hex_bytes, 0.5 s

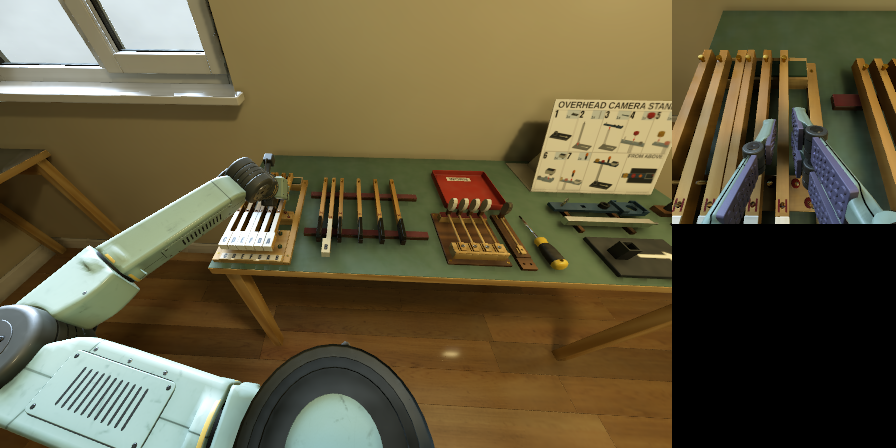R -170 442 552, 2 70 71, 100 1 -4, 16. Camera 517, 0 73 69, 100 0 0

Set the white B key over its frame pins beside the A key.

8CAC2F724800800800DDD
